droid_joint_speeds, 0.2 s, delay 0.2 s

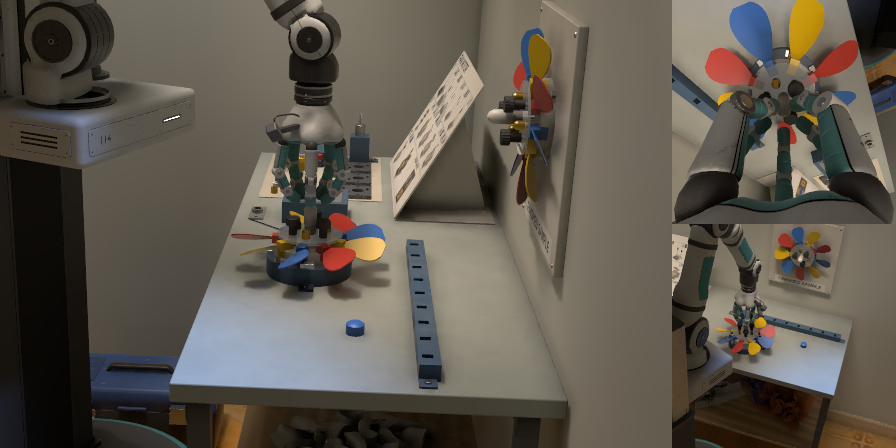R joints -14 16 128 0 36 -102, 454 99 133, 0 0 -100, -44 90 0, 30, tips 0 -22 146, 23 -7 147, 14 19 147, -14 19 147, -23 -8 147. Torso joints 633. Camera 1183 -1358 614, -40 86 -31, 90 43 3

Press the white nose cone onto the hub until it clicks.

[0.00, 0.00, 0.00, 0.00, 0.00, 0.00, 0.84, 0.000, 0.012, 0.001, -0.015, 0.004, 0.000, -0.010, -0.014, 0.000, 0.012, -0.011, 0.001, 0.014, 0.005, 0.000, 0.000]
